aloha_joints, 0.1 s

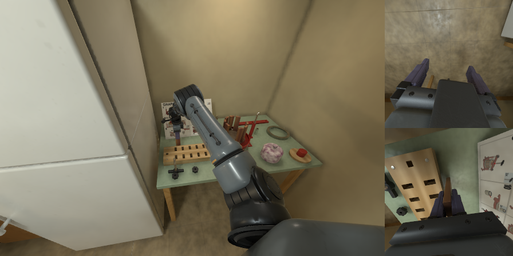R joints -53 130 -46 63 23 48 -58, 332 -788 851, 0 0 -100, 22 -97 0, 17. L joints -11 -3 -8 118 -16 -108 23, 350 160 691, 0 0 -100, 0 -100 0, 94. Torso joints 398. Base. Head -85 37. Camera 167 -87 1465, 6 -80 -60, -100 -8 0
[-0.198, -0.060, -0.147, 2.058, -0.286, -1.882, 0.406, 1.00, -0.930, 2.276, -0.803, 1.106, 0.405, 0.837, -1.004, 0.19, 0.398, 0.000, 0.000, 0.000, -1.490, 0.646]

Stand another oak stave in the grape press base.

[-0.198, -0.060, -0.148, 2.057, -0.286, -1.881, 0.407, 1.00, -0.901, 2.287, -0.824, 1.114, 0.407, 0.851, -1.004, 0.01, 0.398, 0.000, 0.000, 0.000, -1.489, 0.647]
